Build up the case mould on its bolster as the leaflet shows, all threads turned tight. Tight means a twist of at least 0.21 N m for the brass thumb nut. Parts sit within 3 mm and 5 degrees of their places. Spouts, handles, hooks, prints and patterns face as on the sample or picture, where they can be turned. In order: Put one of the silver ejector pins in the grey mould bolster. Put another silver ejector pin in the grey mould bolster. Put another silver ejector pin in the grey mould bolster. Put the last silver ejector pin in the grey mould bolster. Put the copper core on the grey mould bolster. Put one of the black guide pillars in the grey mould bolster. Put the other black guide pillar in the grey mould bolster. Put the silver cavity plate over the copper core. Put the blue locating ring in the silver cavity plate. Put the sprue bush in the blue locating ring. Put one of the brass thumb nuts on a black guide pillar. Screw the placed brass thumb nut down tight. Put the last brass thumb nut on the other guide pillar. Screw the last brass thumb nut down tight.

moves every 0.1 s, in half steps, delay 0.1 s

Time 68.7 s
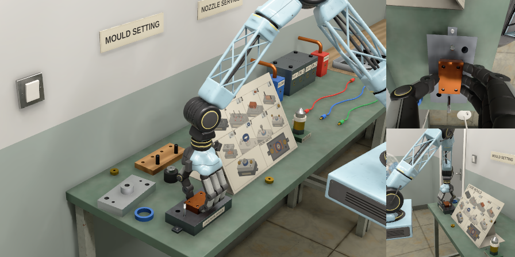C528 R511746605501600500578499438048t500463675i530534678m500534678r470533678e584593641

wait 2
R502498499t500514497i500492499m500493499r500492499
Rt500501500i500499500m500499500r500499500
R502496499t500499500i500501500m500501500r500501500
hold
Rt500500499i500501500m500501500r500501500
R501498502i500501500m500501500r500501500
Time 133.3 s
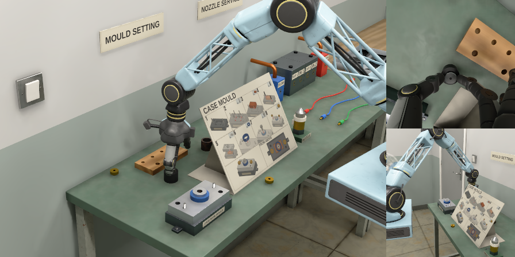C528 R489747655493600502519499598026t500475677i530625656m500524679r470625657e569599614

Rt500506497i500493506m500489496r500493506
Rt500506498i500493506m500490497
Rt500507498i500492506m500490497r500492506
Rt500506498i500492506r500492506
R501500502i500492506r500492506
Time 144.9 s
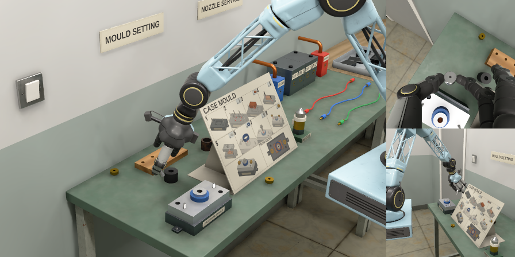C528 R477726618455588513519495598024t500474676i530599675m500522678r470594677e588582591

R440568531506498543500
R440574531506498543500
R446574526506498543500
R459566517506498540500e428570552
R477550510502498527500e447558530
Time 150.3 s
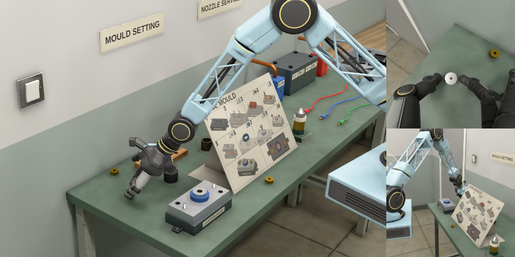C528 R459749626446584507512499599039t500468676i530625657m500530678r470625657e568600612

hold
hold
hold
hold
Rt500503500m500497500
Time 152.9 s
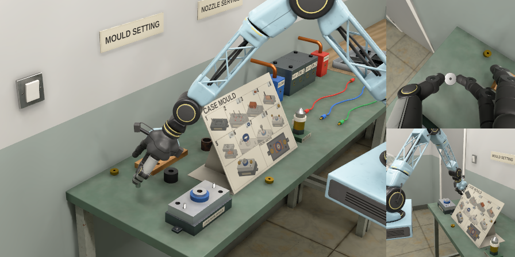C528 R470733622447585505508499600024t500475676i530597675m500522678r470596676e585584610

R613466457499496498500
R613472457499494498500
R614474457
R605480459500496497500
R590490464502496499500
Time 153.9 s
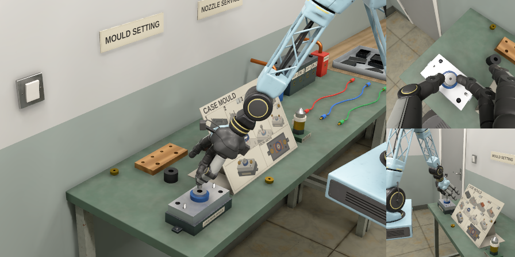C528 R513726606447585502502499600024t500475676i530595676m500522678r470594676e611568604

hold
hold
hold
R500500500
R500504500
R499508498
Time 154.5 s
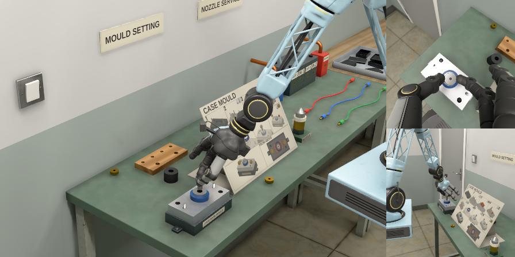C528 R513726606447585502502499600024t500475676i530595676m500522678r470594676e611569604

R499510498
R500510500
R501508502
R501508502
R500512500
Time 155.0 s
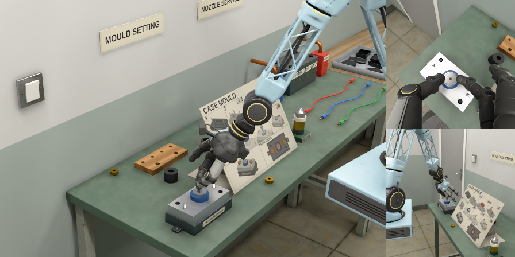C528 R513728606447585502502499600024t500475676i530595676m500522678r470594676e608570605

R500500500
hold
hold
hold
hold
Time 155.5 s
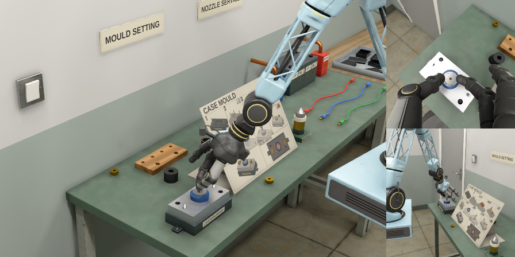C528 R513729605447585502502499600024t500475676i530595676m500523678r470594676e608570605

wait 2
Rt500520492i500505498m500470486r500505498
R500498500t500533484i500506497m500452472r500506497
Rt500539479i500503499m500445463r500503499
R500500500i500499501m500444462r500499500
R501504502t500539479i500497502r500497501
R501506502i500497501r500497501
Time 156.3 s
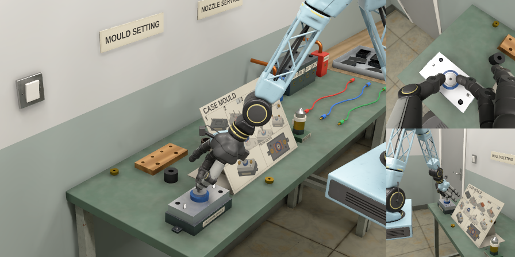C528 R512729605447585502502499600022t500477675i530598675m500522677r470597675e608570605

R501510502r500498501
R501514502
R501518502i500499500
R503518500
R501518502
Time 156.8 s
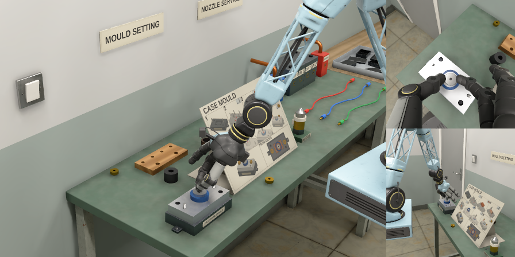C528 R512731605447585502502499600022t500477675i530595676m500522677r470595676e606571605

R500518500
R500518500
R501516502
R503514500
hold
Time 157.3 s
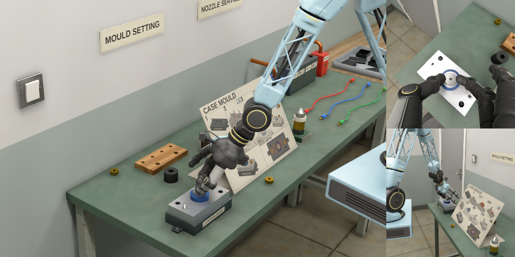C528 R512733605447585502502499600022t500477675i530595676m500522677r470595676e604572606

hold
R501510502
R501514502
R501518502500500497500
R503518500
R503520500
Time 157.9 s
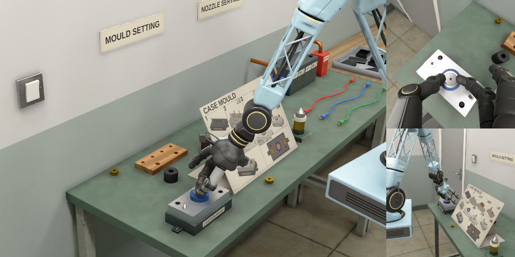C528 R512734605447585502502499600022t500477675i530595676m500522677r470595676e602573605

hold
hold
R503524500
R503528500
R503532500
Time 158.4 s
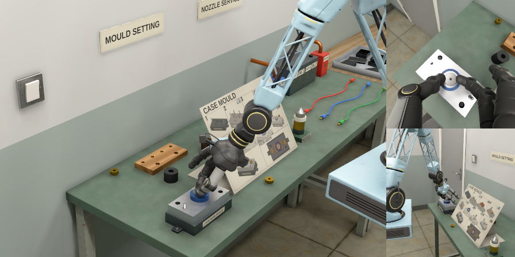C528 R512734606446584502502498600022t500477675i530595676m500521677r470595676e602573605

R503534500
R503536500
hold
hold
R503530500t500521492m500468487
R503526500t500499500m500499501
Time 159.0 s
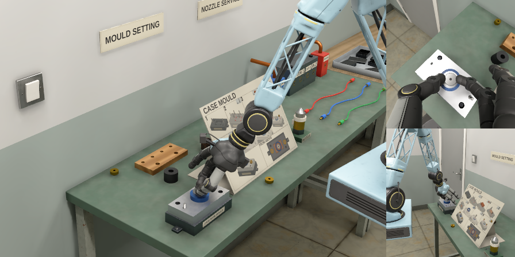C528 R512735606446584503502498600022t500477675i530595676m500521676r470595676e602573604

R503520500m500500501
R503516500
R503510500t500501499m500501501
R502504499m500502501
R502494499t500498499m500506501
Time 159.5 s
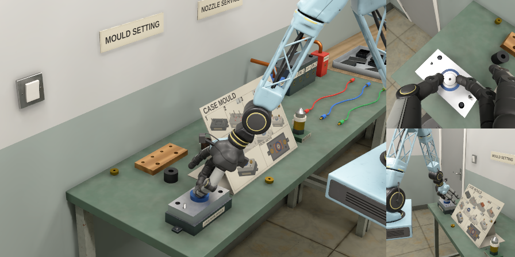C528 R512735606447585502502498600026t500472675i530595676m500521676r470595676e602573605

R502484499497500497500m500506501
R498478501498500486500t500498500
R497480503498500473500t500498501i500513493m500502501r500513493
R495484497497500463500t500498501i500520489m500502501r500520489
R493488498497500457500t500498501r500520488
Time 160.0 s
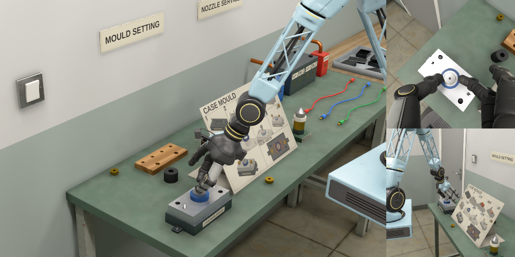C528 R512731606459591501502500600034t500470675i530601673m500528677r470601673e605571601

R494488500499500456500i500514490r500517488
R496488501499500456500i500512491r500511492
R496490501499500459500t500499500r500507494
R496494501499500469500i500506495r500503497
R497498500500500482500
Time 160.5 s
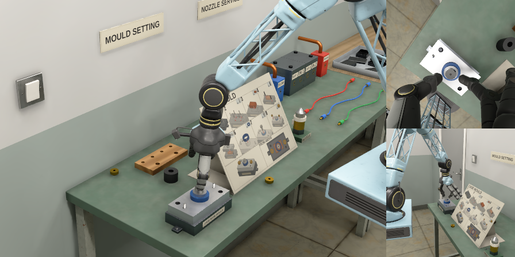C528 R512727606496600500502500600036t500469676i530623658m500529678r470623658e595577597

R500500500501500492500r500502499
R500500500
hold
hold
hold
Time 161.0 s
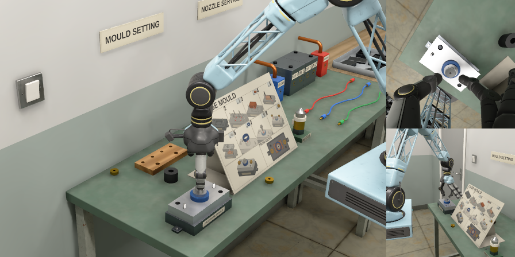C528 R511727606502600500502500600037t500468676i530625657m500529678r470625657e594578597

hold
Rt500504500m500497500
R501502502t500505500m500496500
Rm500496500
Rt500505500m500496500
R500502500500500503500t500504500m500496500
Rt500504500m500496500
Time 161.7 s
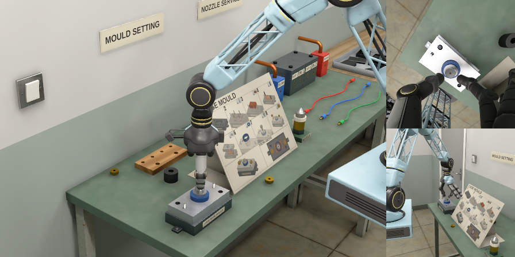C528 R511728606501600500502500600025t500475676i530625657m500523678r470625657e594578597

Rt500504500m500496500
Rt500504500m500496500
R501502502t500504500m500496500
R501502502501500502500t500504500m500496500
Rt500504500m500496500
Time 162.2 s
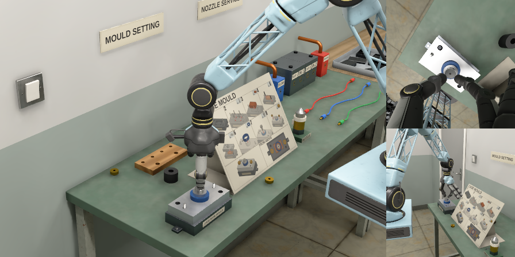C528 R511728606500600500502500600014t500480676i530625657m500517678r470625657e594578597

R500502500t500504500m500496500
R500504500t500504500m500496500
R500510500t500504500m500496500
R500516500t500504500m500496500
R500520500t500504500m500496500
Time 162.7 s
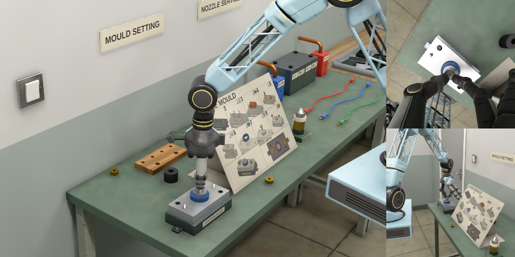C528 R511730606500600500502500600003t500486676i530625657m500512678r470625657e593579597

R501522502t500504500m500496500
R503524500t500499500m500497501
R502530499
R502530499t500507497i500499501m500494498r500499501
R503530497t500523489i500494505m500473485r500496504
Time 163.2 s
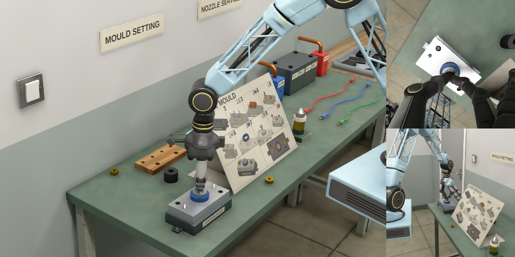C528 R511732606500600500502500600000t500486675i530625657m500506676r470625657e591579597

Rt500535480i500493506m500457469r500493506
Rt500537477i500492506m500453463r500491507
R502522506i500492506r500491507
R501502504t500495502i500507495m500506504r500508493
R501482504m500502504
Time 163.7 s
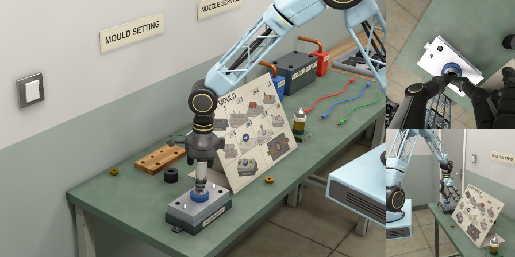C528 R511732605500600500502500600000t500488674i530617663m500505674r470612667e592579597

R501480504
Rt500508497i500501499m500490495r500506495
Rt500524488i500497503m500467479r500501499
R499500498t500536478i500493505m500453461r500496503
Rt500536477i500491507m500451459r500492507
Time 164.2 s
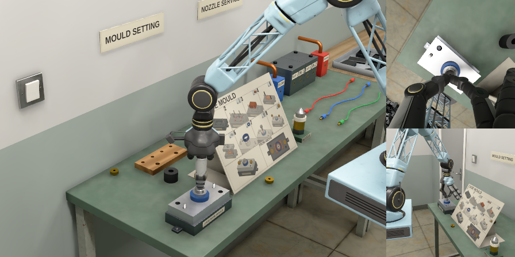C528 R511729606500600500502500600000t500489674i530620661m500505676r470620661e593578597

Ri500492506m500452460r500492506
Ri500492505r500492506
Rt500531480i500492505m500455464r500492505
R500500497498500501500t500526484i500492505m500461471r500492505
R500502497t500520488i500492505m500468478r500492505
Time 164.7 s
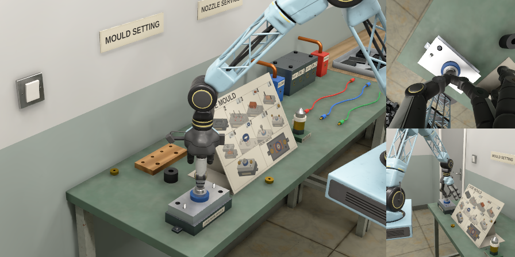C528 R511729605500600500502500600000t500489674i530607670m500505676r470607670e593578597

Rt500515491i500492505m500476484r500492505
Rt500509494i500491504m500484490r500492505
Rt500504497i500491504m500492496r500491504
Rt500499500i500492504m500499500r500492504
R500488500500490503500t500495500i500501500m500504501r500499500
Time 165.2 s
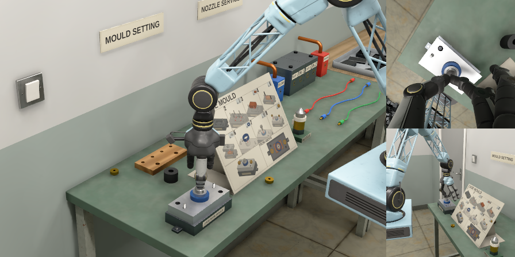C528 R511730605500600500502500600000t500487673i530594677m500506675r470595677e593578597

R502474499502478506500t500486502i500515492m500516503r500516491
R507462502505462512500t500478502i500523486m500526503r500526484
R511456506508446515500t500480501i500519488m500524502r500521486
R520460514510436515500t500488501i500516489m500514501r500512491
R528470520512432514500i500511491m500505500r500505496
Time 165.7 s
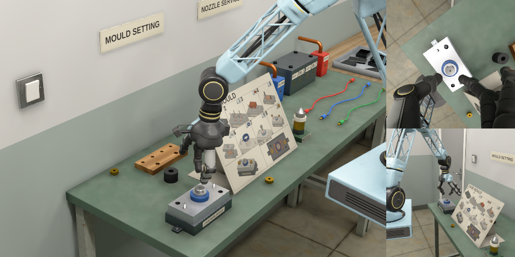C528 R513720607489599503463493593043t500466675i530617663m500532679r470617664e605571600

R538484528513432512500t500499500
R547494536515432511500t500501500m500499499r500505496
R559506544517432507500r500505496
R567516553517434504500
R569524554517434501500t500501500m500499500
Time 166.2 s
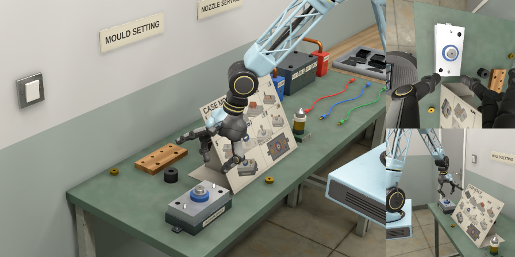C528 R527720617477597505416478549043t500465675i530624657m500532678r470623658e619565608

R567526553518432500500
R562524550517434498500t500501500
R561524548516438494500t500502500m500499500
R556524546513440491500
R552522542512442489500
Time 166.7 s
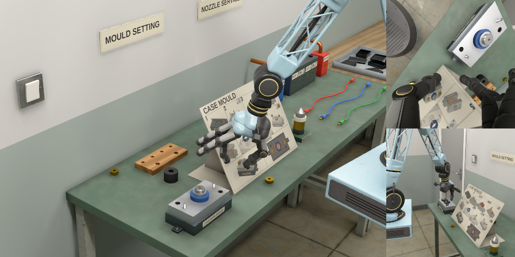C528 R543726630476597505403477489041t500467675i530624657m500531678r470625657e626564617

R551522540512446489500
R551520540511446488500
R548520540507446486500
R551522543505446485500
R554526546505444485500
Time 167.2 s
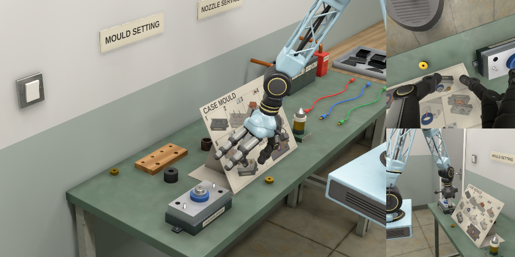C528 R557732642485599503421490440040t500468675i530624657m500531678r470625657e628565628

R555528545505442485500
R550534542503440482500
R544540536501444483500
R532544528499458487500
R524542519501474492500
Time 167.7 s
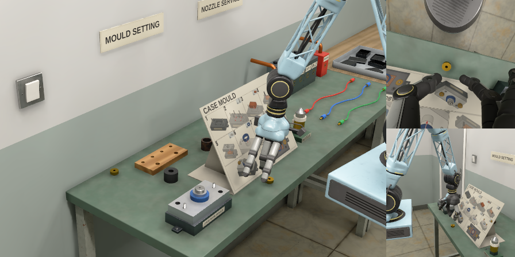C528 R570742652498600500460499408040t500468675i530624657m500531678r470625657e625570642

R512536511
R504528502502498499500
R501514502
R500504500
hold
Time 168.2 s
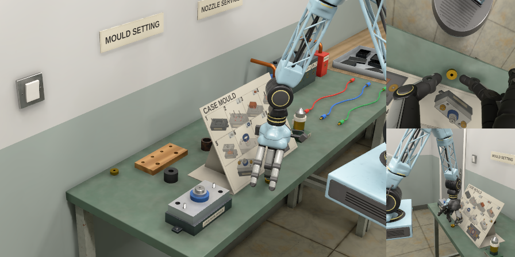C528 R572748653500600500465500406040t500468675i530624657m500531678r470625657e619573646

hold
hold
R499502498
R495504497
R493508495
R496508495
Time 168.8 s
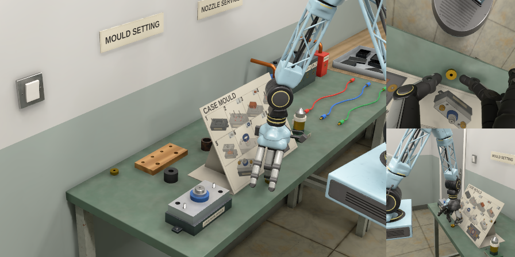C528 R571749653500600500465500406040t500468675i530624657m500531678r470625657e618574646

R499508498
R500510500
R498510501
R500510500
R500510500
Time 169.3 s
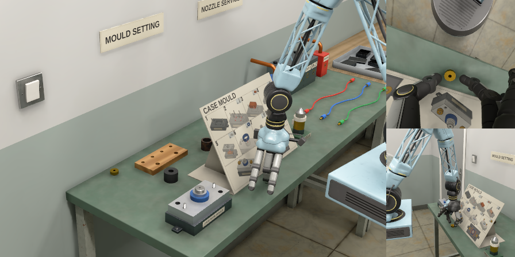C528 R570751652500600500464500407040t500468675i530624657m500531678r470625657e615575647

R500510500
R500510500
R500508500
R500508500
R500508500
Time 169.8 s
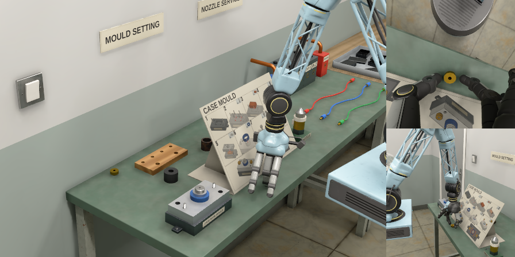C528 R571754652500600500464500407040t500468675i530624657m500531678r470625657e612577647

hold
R500500500
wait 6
R501500502t500503500m500496500
Rt500504500
Rm500496500
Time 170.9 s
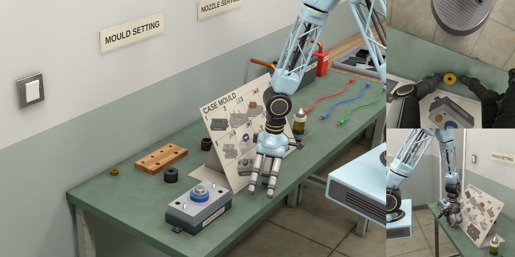C528 R571755652500600500464500407037t500469675i530624657m500529678r470625657e612577648

Rt500504500m500496500
Rt500504500m500496500
Rm500496500
Rt500504500m500496500
Rm500496500
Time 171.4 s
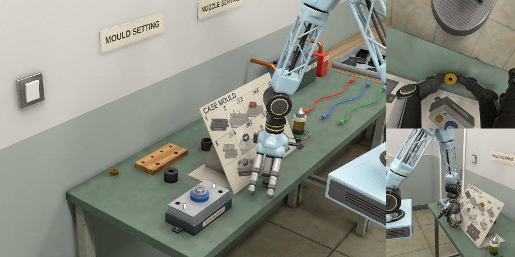C528 R571755652500600500465500407026t500474675i530624657m500523678r470625657e612577648

Rt500500501m500499500
Rt500503499i500497503m500493498r500497502
Rt500507498i500494505m500488496r500493506
Rt500509497i500493506m500486495r500493506
Rt500510497i500492506m500486495r500492506
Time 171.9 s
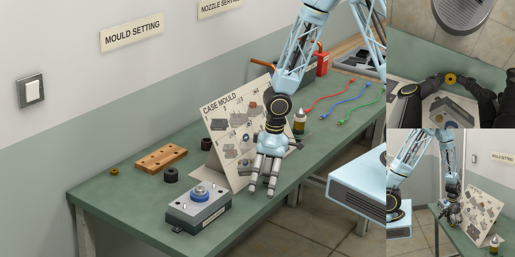C528 R571755652500600500465500407023t500475676i530619661m500521678r470619662e612577647

Ri500492506r500492506
Ri500492506r500492506
Ri500492505r500492505
Ri500492505r500492505
R499488498500492500500i500492505r500492505
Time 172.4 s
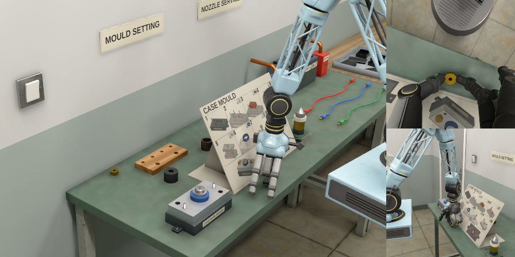C528 R571755652500600500465500407023t500475676i530607670m500521678r470607670e612577647

R500470497502480499500i500492505r500492505
R499452496505462496500i500492504r500494503
R496440495507444496500
R486438491506434495500
R478442484505432493500i500497501r500497501
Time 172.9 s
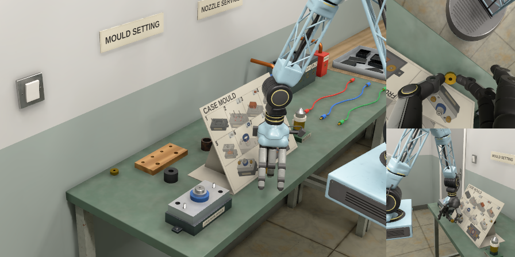C528 R569742651502600505504505400023t500475676i530597675m500521678r470599675e623571643

R463450476505432493500
R451454466505430493500r500497501
R439460458502430493500
R428464451499430493500
R424470449496432493500
